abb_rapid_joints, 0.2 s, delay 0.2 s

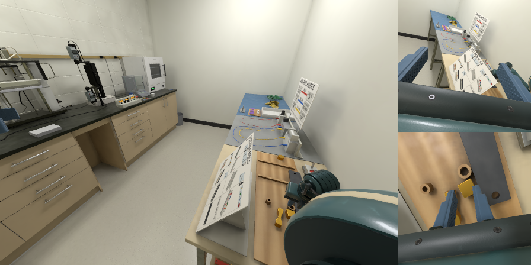R joints -37 30 47 126 -144 96 44, 216 -530 86, 16 -26 -95, -87 -50 -1, 26. L joints 46 30 5 122 -83 79 -1, 412 140 518, 34 -94 -7, -93 -35 13, 110. Torso joints 493. Base. Camera 110 -42 597, 78 -40 -49, -46 -89 0
T_ROB_R: MoveAbsJ [-36.7,30.2,47.0,126.4,-143.8,96.0,44.4], vmax, fine, tool0;
T_ROB_R: g_MoveTo 26.5;
T_ROB_L: MoveAbsJ [46.5,29.7,5.2,122.2,-82.7,78.9,-0.7], vmax, fine, tool0;
T_ROB_L: g_MoveTo 110.0;
Set_torso [492.7];
Set_base [0.0,0.0,0.0];

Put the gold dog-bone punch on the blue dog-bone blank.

T_ROB_R: MoveAbsJ [-38.7,36.3,37.7,129.7,-142.3,96.3,60.0], vmax, fine, tool0;
T_ROB_L: MoveAbsJ [46.4,29.7,5.2,122.2,-82.7,78.9,-0.7], vmax, fine, tool0;
Set_base [-0.2,-0.1,0.0];
